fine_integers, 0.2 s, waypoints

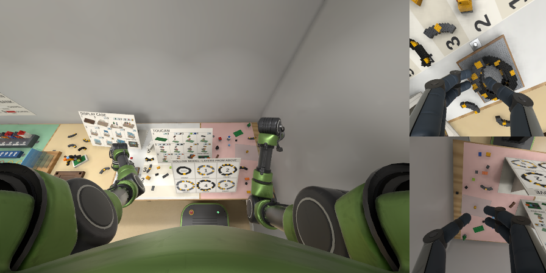R 451 -341 336, 0 0 -100, -21 98 0, 23, tips 0 -21 146, 12 19 147, -12 19 147. L 399 543 70, 2 -1 -100, -82 57 -2, 23, tips 0 21 145, 12 -19 147, -12 -19 146. Base. Head 0 59. Camera 102 1 1029, 51 0 -86, 0 -100 0
45102,-34066,33553,-3391,31200,1,2268,0,-2064,14580,1152,1897,14671,-1151,1931,14676,39854,54350,7005,-14551,27746,-319,2270,0,2070,14512,1151,-1942,14716,-1152,-1878,14637,0,0,0,8,10297

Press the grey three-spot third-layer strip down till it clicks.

45080,-34054,33565,-3390,31194,10,2276,0,-2085,14580,1151,1944,14701,-1151,1969,14732,38552,55101,6914,-14557,27745,-320,2348,0,2079,14508,1152,-1983,14713,-1151,-1890,14632,0,-2,-1,-1,10297
